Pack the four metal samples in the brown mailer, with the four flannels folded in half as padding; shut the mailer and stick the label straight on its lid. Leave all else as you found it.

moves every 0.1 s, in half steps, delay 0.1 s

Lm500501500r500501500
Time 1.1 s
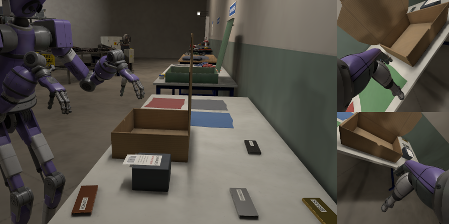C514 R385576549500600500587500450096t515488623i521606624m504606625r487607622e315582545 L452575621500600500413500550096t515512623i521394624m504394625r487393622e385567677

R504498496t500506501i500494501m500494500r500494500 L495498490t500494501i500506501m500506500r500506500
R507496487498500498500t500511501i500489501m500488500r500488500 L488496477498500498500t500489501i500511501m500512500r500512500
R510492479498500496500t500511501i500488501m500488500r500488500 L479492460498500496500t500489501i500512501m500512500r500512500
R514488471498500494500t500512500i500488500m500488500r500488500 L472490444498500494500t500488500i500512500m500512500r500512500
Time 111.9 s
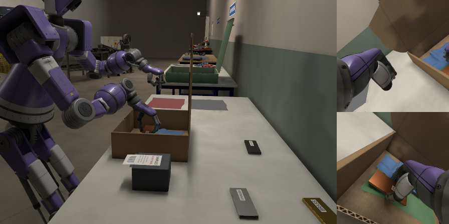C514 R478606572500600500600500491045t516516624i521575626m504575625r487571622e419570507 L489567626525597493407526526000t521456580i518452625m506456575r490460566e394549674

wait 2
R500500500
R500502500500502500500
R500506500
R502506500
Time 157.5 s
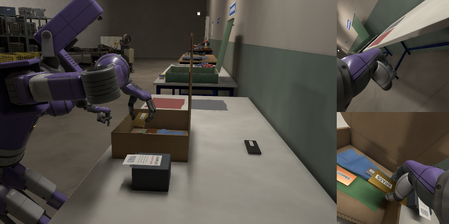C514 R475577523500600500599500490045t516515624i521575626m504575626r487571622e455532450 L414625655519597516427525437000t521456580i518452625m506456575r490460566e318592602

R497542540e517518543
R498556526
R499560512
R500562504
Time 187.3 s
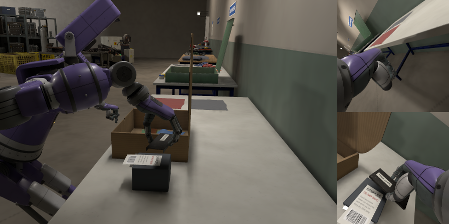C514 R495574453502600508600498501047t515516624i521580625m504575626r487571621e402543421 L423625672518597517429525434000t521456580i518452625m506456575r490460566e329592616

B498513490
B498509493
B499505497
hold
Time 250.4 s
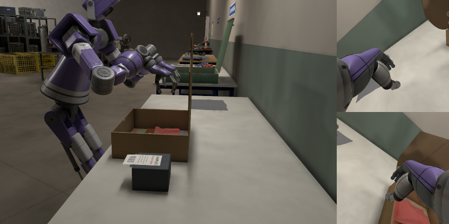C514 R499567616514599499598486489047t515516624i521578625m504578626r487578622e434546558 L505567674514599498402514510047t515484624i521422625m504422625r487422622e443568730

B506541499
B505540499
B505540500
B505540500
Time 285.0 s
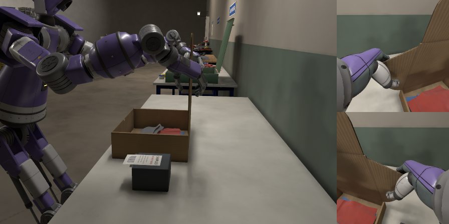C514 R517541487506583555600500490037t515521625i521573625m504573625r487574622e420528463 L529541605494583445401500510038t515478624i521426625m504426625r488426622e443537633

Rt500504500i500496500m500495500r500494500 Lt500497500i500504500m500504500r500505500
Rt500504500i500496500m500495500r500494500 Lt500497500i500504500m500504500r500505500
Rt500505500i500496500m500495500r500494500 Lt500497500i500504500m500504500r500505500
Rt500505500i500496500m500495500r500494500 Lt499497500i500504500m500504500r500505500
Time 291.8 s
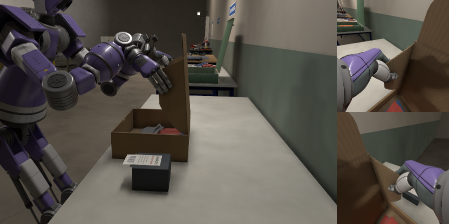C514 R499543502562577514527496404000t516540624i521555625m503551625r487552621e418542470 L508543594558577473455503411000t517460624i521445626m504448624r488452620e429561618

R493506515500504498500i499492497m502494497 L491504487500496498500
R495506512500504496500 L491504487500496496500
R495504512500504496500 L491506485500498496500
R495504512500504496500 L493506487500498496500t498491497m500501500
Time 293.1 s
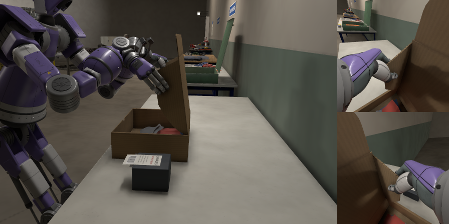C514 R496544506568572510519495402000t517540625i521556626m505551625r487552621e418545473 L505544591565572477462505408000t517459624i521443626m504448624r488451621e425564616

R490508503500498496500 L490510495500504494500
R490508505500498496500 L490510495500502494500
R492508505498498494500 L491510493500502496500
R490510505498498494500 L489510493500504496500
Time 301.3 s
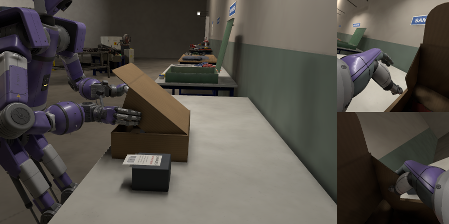C514 R473570506599514506510477403000t515538624i521553625m504550626r487552621e381566468 L471569609586543473453548426080t515501624i521406625m504405625r487405622e374561664

L533466532515512515500e536446549
L536464529513512513500e538442547
L536464527511510515500e539438543
L536460525511510515500
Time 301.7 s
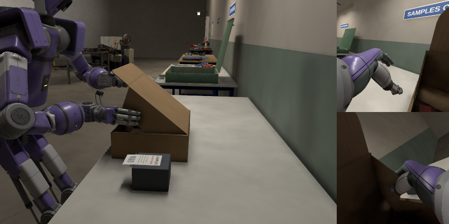C514 R473570506599514506509476403000t515538624i521553624m504550626r487552621e381566467 L477563615579554471443549434080t515501624i521406625m504405625r487405622e380552672

Rt499513495i500494498 L538458519509512517500
L535454513508510521500
L532450503504510522500
L528450494500508522500
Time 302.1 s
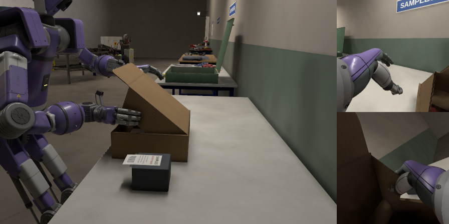C514 R473570506599514506509476403000t515538624i522553625m504550626r487552621e381566468 L485554618568566469431544442080t515501624i521406625m504405625r487405622e389539679

L523452484496506524500
L520452478496506524500
L516454475496506522500
L514456469494508523500
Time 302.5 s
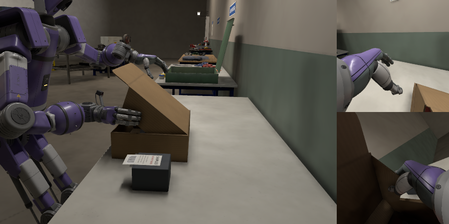C514 R473570506599514506509476403000t515538624i522553625m504550626r487552621e381566468 L489544615554576464422530445080t515501624i521406625m504405625r487405622e399535678

L509458463495512518500
L503462458499516514500
L494466454503520510500
L492470452504522506500e537488483
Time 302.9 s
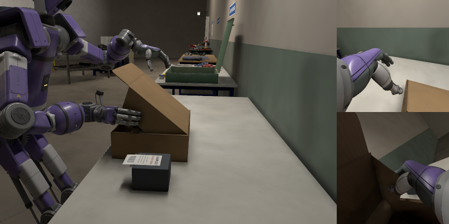C514 R473570506599514506509476403000t515538624i522553625m504550626r487552621e381566468 L490535606540582458414518453080t515501624i521406625m504405625r487405622e411535673

L488476453504524504500
L486480453504524502500
L486482455504524500500
L484482453504524500500
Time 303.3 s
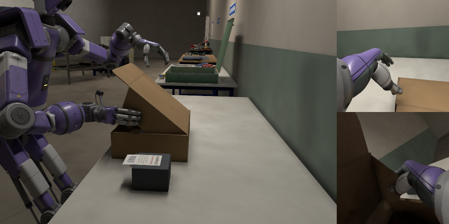C514 R473570506599514506509476403000t515538624i522553625m504550626r487552621e381566468 L487530596530584455406517470080t515501624i521406625m504405625r487405622e418533669

L484486455504524500500
L482486455506526498500
L483486457506524498500
L482488455504524498500
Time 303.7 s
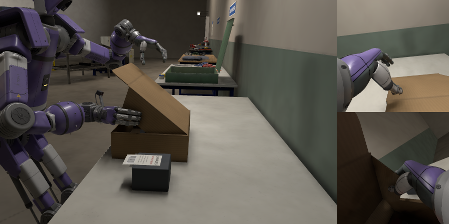C514 R473570506599514506509477403000t515538624i522553625m504550626r487552621e381566468 L483527586522586454403519489080t515501624i521406625m504405625r487405622e423533665

L484488455504524496500
L482488455506524496500
L482488455506524498500
L482488455504524498500
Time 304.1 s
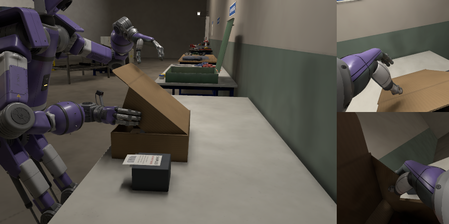C514 R473570506599514506509477403000t515538624i522553625m504550626r487552621e381566468 L478524575515587454403522510080t515501624i521406625m504405625r487405622e430532659

L482488455504524498500
L482490455506524498500
L482492455506524496500
L482490453504524496500
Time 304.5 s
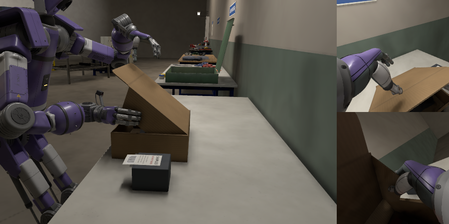C514 R473570506599514506509477403000t515538624i522553625m504550626r487552621e381566468 L474522565509589455407524528080t515501624i521406625m504405625r487405622e435531653

L482492451504524498500
L484496451506522498500
L482502449506522498500
L484510451504520498500
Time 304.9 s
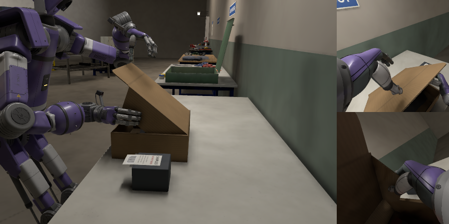C514 R473570506599514506509477403000t515538624i522553625m504550626r487552621e381566468 L470521555503591458414524545080t515501624i521406625m504405625r487405622e440530645

L491522461502512498500
L496532472
L497530482
L497522488
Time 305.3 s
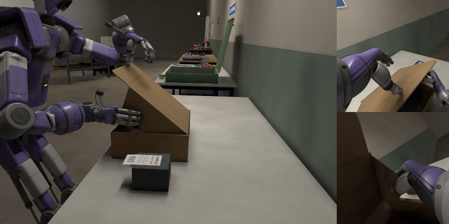C514 R473570506599514506509477403000t515538624i522553625m504550626r487552621e381566468 L469527548502591459417524550080t515501624i521406625m504405625r487405622e441534641

L499510492
hold
hold
hold
Rt500519493i499491496m500496497r501499500 L500500494
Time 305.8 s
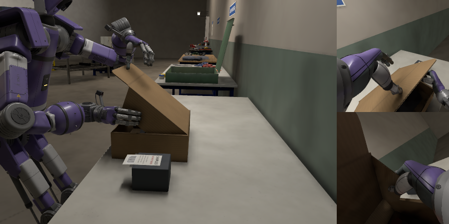C514 R473571506599514506509477403000t515538624i522553625m504550626r487552621e381566468 L469528547502591458417524549080t515500624i521406625m504405625r487405622e441535641

Rt500520493m500495497 L497500488
Ri498490496 L497498482
Rt500520492r500499499 L496496478
L496496476e511492483
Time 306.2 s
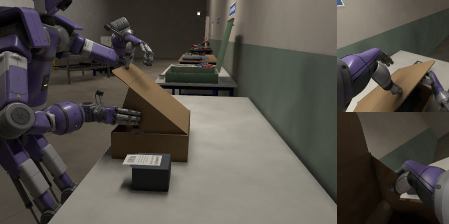C514 R473571506599514506509476403000t516539624i521553625m504550625r488551621e381566468 L468528544502591458417524549080t515500624i521406625m504405625r487405622e441534639

L496496478e511492485
L496496478
L496498478
L494496476
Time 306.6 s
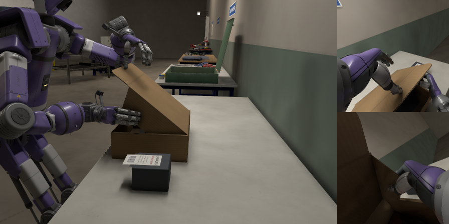C514 R473570506599514506509476403000t515539624i520553625m504550625r488550620e381566468 L467527539502591458417524549080t515500624i521406625m504405625r487405622e444533633

L494498476
L494502476
L492506479
L491508483498500500500
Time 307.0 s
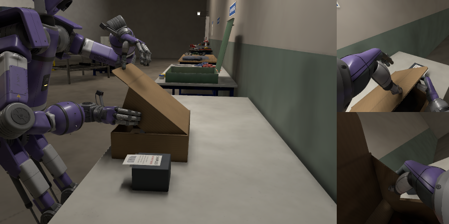C514 R473570506599514506509476403000t515539624i520553625m504550625r488550620e381566468 L466527534502591458417524549080t514500624i521406625m504405625r487405622e446533629

L489512487
L487518493t501501500
Rt499519492 L486522497t501502500
L488524499
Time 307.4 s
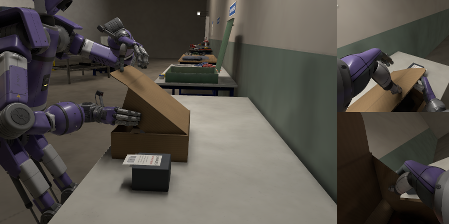C514 R473571506599514506509476403000t515539624i520553625m504550625r488550620e381566468 L464530532502591458417525549079t514499625i521406625m504405625r487405622e445535628

L490524501
L490526501t501504499
L492528501500498498500
Rt502521492m500496498 L494530500t500504499
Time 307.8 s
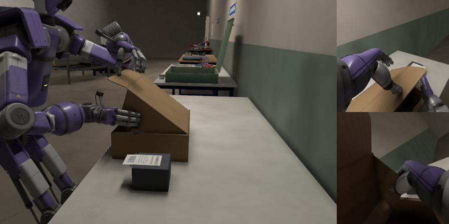C514 R473571505599514506509476403000t513538624i520553625m504550625r488550620e381566467 L462534533502591458416525549079t516500624i521406625m504405625r487405622e444538629

L496532500
L498530500t497502500
L500526500
L502522500t496501500
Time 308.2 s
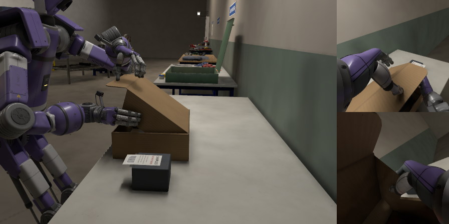C514 R473571505599514506509476403000t512538624i520553625m503550625r488550620e381566468 L461539533502591458416525549082t517502624i521406625m504405625r487405622e442541630

Rt504521492 L502518500
L500514500
Lt497501500
hold
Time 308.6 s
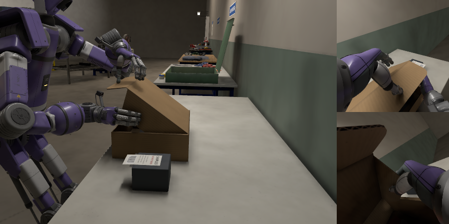C514 R473571505599514506509476403000t513538624i520553625m503550625r488550620e381566468 L461541533502591458416525549081t516501624i521406625m504405625r487405622e441542630

Lt497501500
hold
L500512500498500496500t496500500
L500516500
L500522502498498496500
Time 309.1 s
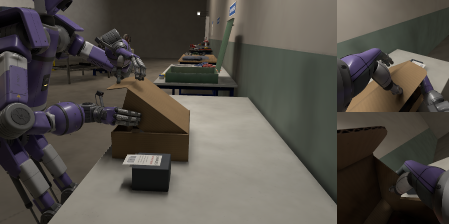C514 R473571505599514506509476403000t513538624i520553625m503550625r488550620e381566468 L461541532503590457416525549081t515501624i521406625m504405625r487405622e440543631

L502526502498498494500
Rt505521492m501497498 L504528500
L504528500498500496500
L506526502
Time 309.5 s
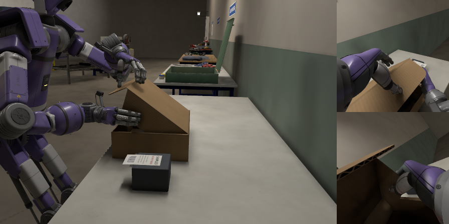C514 R473571505599514506509476403000t513538624i520553625m504550625r488550620e381566468 L462545533505590456417528548080t515500625i521406625m504405625r487405622e438546632

L510524501498498496500t497501499
L514524499
R500498498 L514524499
L516522501e495504510
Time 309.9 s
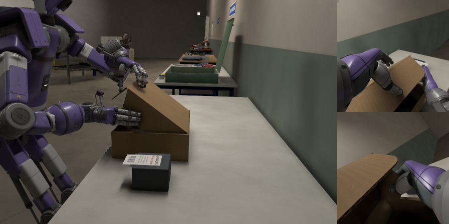C514 R473571505599514506509476403000t513538624i520553625m504550625r488550620e381566468 L463549532506589455417529547082t515503624i521406625m504405625r487405622e436548633

L516520501t497498500
L518518501t496497500
L520516500
L520514500
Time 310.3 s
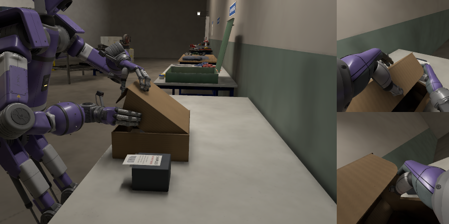C514 R473571505599514506509476403000t513538624i520553625m504550625r488550620e381566467 L466552532506589455417529547082t516503624i521406625m504405625r487405622e436548634

L518514501t495497501
L514510501
L512508499t495496501
hold
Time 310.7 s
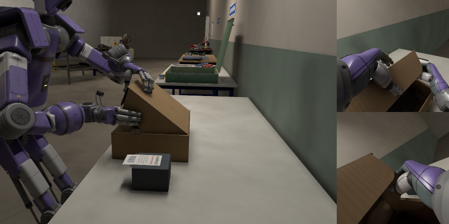C514 R473571505599514506509476403000t514539624i520553625m504550625r488550620e381566467 L469554532506589455417529547082t516503624i521406625m504405625r487405622e436549634

L506504502t495495500
Lt495494500
Rt505521492m500496499
hold
